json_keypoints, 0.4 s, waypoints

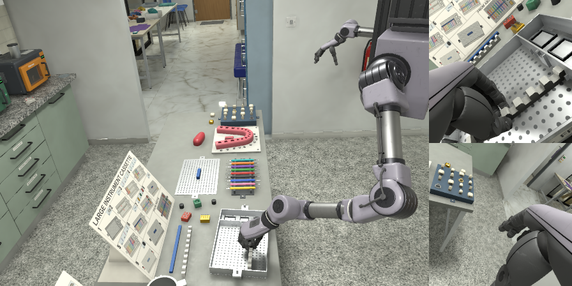R 489 -630 332, 0 0 -100, 100 0 0, 96, tips 15 -12 123, 26 105 124, 5 106 125, -16 106 122, -40 102 103. L 316 529 20, 2 7 -100, -91 -40 -5, 7, tips 15 -36 125, 21 -58 125, 5 -58 126, -12 -43 56, -28 -40 51. Base. Camera -135 1263 946, 53 -68 -50, -81 -58 -8
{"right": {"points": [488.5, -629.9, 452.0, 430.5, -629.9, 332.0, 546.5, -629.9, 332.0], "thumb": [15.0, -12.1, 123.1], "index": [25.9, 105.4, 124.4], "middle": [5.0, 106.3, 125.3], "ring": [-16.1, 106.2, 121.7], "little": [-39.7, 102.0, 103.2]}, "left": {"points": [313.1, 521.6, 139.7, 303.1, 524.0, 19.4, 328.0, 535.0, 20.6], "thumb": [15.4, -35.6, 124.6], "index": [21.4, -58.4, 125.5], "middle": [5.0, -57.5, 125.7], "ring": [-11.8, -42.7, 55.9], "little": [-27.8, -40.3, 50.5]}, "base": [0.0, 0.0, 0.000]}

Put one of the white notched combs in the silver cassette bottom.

{"right": {"points": [488.5, -630.0, 452.0, 430.5, -629.9, 332.0, 546.5, -629.9, 332.0], "thumb": [15.0, -12.0, 123.1]}, "left": {"points": [312.7, 521.7, 139.4, 297.6, 521.8, 18.8, 332.7, 537.3, 20.5], "thumb": [15.5, -29.2, 124.7], "index": [21.6, -64.4, 125.7], "middle": [5.0, -64.3, 125.8], "ring": [-11.7, -41.7, 58.9], "little": [-27.8, -39.3, 52.5]}, "base": [0.1, 0.2, 0.000]}
